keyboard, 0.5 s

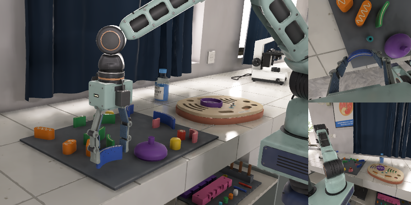R -95 334 770, 0 100 0, 63 0 78, 87. Base. Camera 400, 1 25 97, 100 -5 0

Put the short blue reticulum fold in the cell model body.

> d52 r42 w96 q12 x10
